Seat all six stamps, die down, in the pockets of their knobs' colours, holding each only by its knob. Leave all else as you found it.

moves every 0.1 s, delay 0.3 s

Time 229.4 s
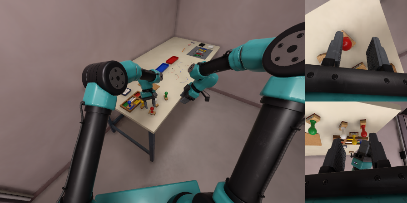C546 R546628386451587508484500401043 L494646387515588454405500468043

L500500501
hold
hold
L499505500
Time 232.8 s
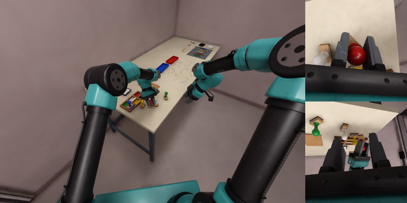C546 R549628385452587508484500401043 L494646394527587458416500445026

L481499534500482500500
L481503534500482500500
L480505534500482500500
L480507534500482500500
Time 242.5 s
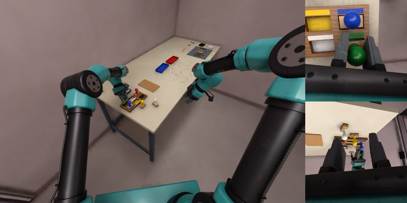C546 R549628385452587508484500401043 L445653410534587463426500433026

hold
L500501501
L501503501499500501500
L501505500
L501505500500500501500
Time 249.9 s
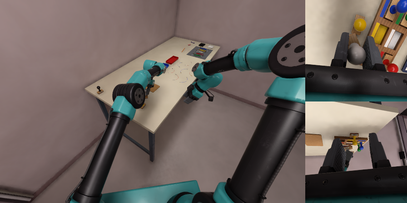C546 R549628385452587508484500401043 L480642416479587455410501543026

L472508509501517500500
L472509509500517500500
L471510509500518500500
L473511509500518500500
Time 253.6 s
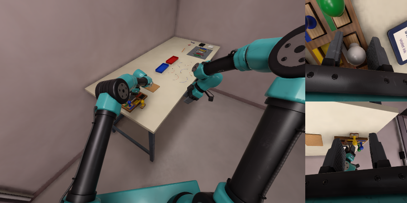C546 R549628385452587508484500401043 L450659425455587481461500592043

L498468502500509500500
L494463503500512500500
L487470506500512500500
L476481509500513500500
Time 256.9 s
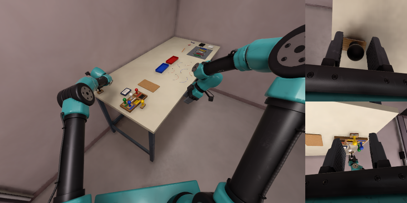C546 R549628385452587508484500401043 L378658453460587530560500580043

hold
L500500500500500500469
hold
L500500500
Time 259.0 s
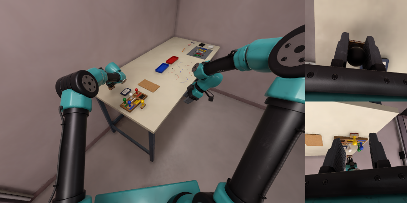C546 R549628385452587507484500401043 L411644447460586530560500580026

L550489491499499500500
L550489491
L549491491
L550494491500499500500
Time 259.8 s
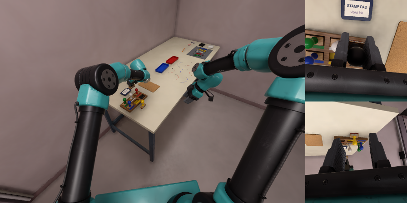C546 R549628385452587507484500401043 L458636438459586529558500582026

L510536498
L503527499
L501516500
L500507500
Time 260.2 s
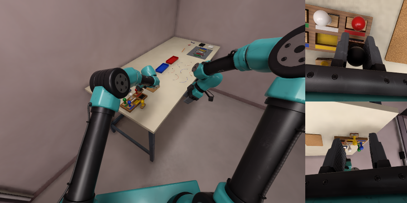C546 R549628385452587508484500401043 L470647436459586529558500582026

hold
hold
hold
L499501500500499500500
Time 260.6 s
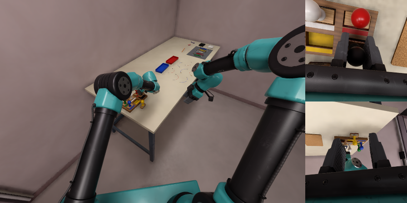C546 R549628385452587508484500401043 L471655436459586529558500582026

L499503500
L500504500
L500504500
L500504500
L500504500
L500504500
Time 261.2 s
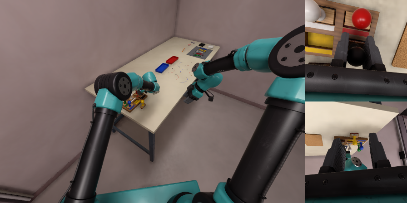C546 R549628385452587508484500401043 L470656436459586528557500582026

L500505500
L500505500
L500504500
hold
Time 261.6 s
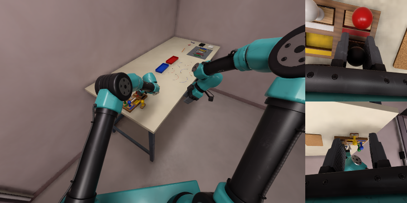C546 R549628385452587508484500401043 L470658436459586528557500582026

L501501500
hold
hold
L500500500500500500517
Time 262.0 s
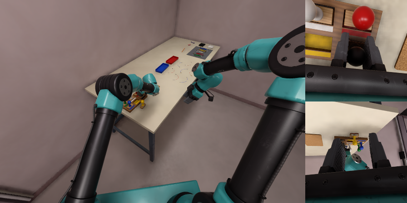C546 R549628385452587508484500401043 L470660436459586529557500582026

hold
hold
hold
L500499500
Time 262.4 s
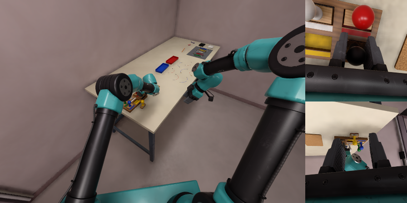C546 R549628385452587508484500401043 L470660436459586529557500582034

L500493500
L500485500
L500473499
L500462497
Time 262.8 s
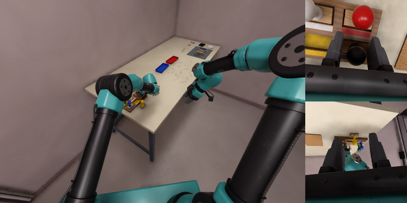C546 R549628385452587508484500401043 L470659436459586528557500582043

L501457491500499500500
L502461484500498500500
L504479473500498500500
L504501464500498500500
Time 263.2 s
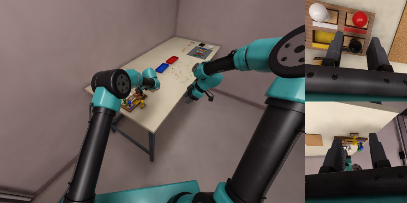C546 R549628385452587507484500401043 L470646435459586529557500582043

L505516462500498500500
L504521465
L503518474499499500500
L502510483
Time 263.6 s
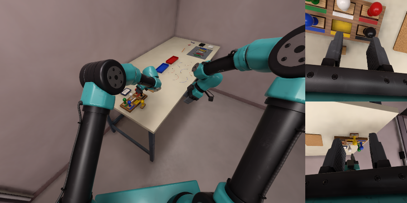C546 R549628385452587507484500401043 L472640422458586528554499584043

L501505492
hold
hold
hold
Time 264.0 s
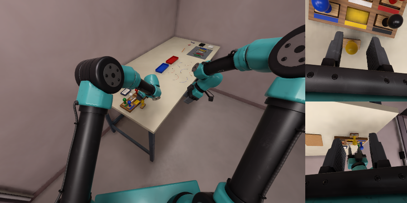C546 R549628385452587508484500401043 L474646412458586527553500585043

L501505500
L501511499
L501518498
L502523498
L502524498
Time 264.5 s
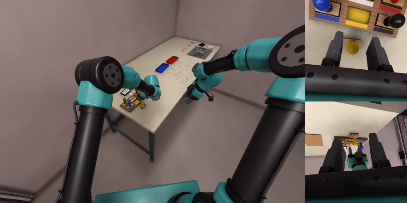C546 R549628385452587508484500401043 L474648412458587527553500585043

L501520499
L500513500
L500508500
L500503500
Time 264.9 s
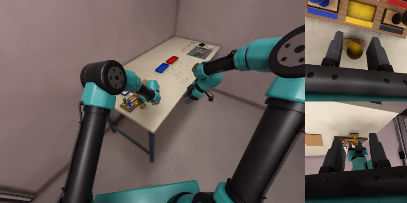C546 R549628385452587508484500401043 L474657411458587527553500585043

hold
L500500500500499500469
hold
hold
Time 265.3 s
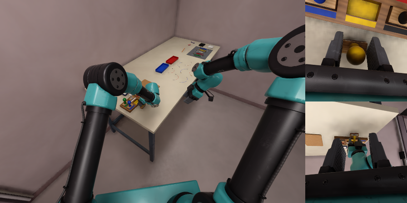C546 R549628385452587508484500401043 L474661411458587527553500585043

hold
hold
hold
L500499500
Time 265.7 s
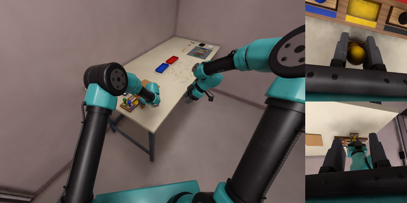C546 R549628385452587508484500401043 L474661411457587526553500585027

L499493501
L497486503
L489480509500502500500
L480479515500503500500
L473488520500505499500
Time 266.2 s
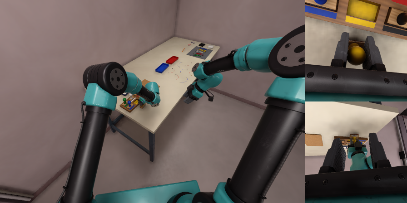C546 R549628385452587508484500401043 L474659411457587526553500585026

L472500522500507500500
L479507516
L490507508501502500500
L496505503
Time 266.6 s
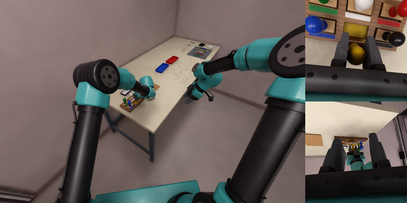C546 R549628385452587508484500401043 L465652418460587529558500582026

hold
hold
hold
hold
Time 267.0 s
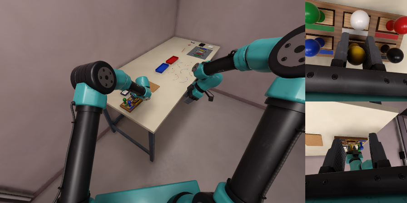C546 R549628385452587508484500401043 L460655422460587531560500580026

L501502500
L501504500
L500505500501499500500
L500505499
L500505500500500500500
L500504500
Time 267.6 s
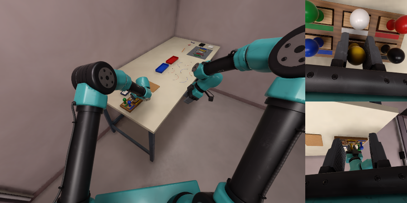C546 R549628385452587508484500401043 L460656422460586531560499580026

L500504500
L500505500
L500505500
L500503500
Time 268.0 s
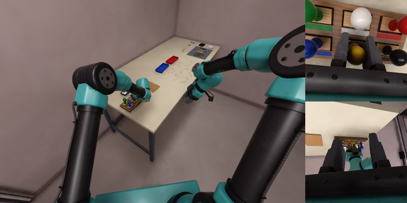C546 R549628385452587508484500401043 L461658422460586531560499580026

hold
hold
L500500500
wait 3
L500500500500500500517
hold
hold
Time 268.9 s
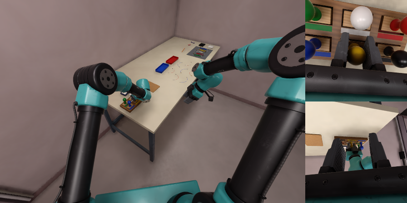C546 R549628385452587508484500401043 L461659422460586531560499580026

hold
L500497500
L500491500
L500480500
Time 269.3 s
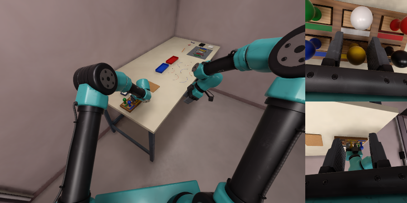C546 R549628385452587508484500401043 L461659422460586531560499580043

L499466499
L497459497
L493461493
L485471487
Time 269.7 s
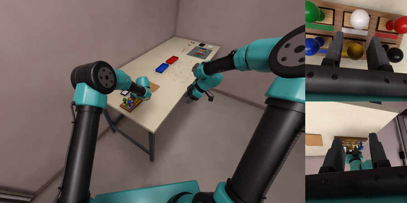C546 R549628385452587508484500401043 L460653422460586531560499580043

L475480478
L467487470
L463489466
L462489466
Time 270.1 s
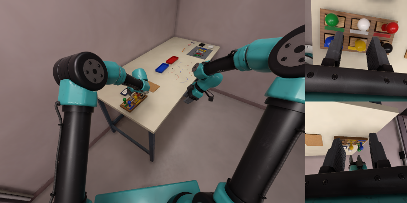C546 R549628385452587507484500401043 L456638417460586531560499580043

L463490468
L469492472
L478494480
L488496489
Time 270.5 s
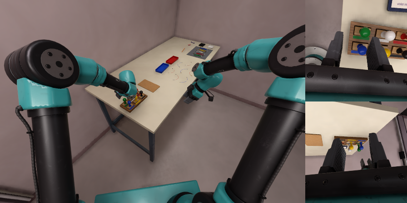C546 R549628385452587507484500401043 L439633402460586531560499580043

L495498495
hold
hold
hold
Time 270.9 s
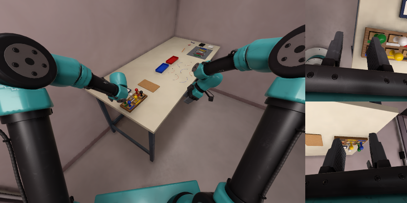C546 R549628385452587508484500401043 L431630395460586531560499580043

hold
hold
hold
hold
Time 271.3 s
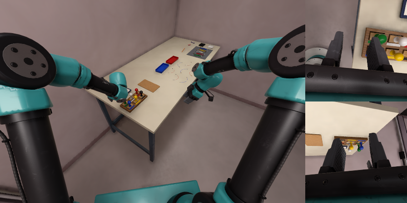C546 R549628385452587508484500401043 L431630395460586531560499580043

hold
hold
hold
hold
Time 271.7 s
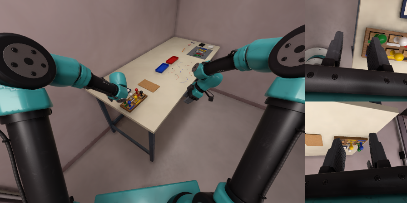C546 R549628385452587508484500401043 L431630395460586531560499580043

done
